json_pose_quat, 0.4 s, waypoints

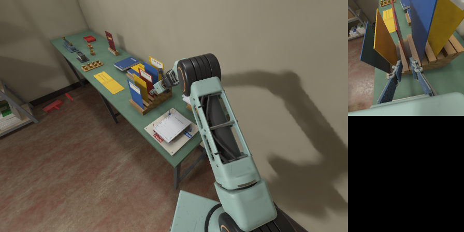R 651 486 160, 34 62 -71, 88 -48 0, 26. Base. Head 16 50. Camera -6 156 759, 62 18 -77, 28 -96 0
{"arm": {"position": [0.651, 0.486, 0.160], "rotation": [0.194, -0.796, -0.470, -0.328], "gripper": 0.026}, "base": [0.000, 0.000, 0.000], "head": [0.280, 0.873]}

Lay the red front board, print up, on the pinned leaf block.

{"arm": {"position": [0.660, 0.504, 0.141], "rotation": [0.194, -0.796, -0.468, -0.330], "gripper": 0.028}, "head": [0.266, 0.874]}
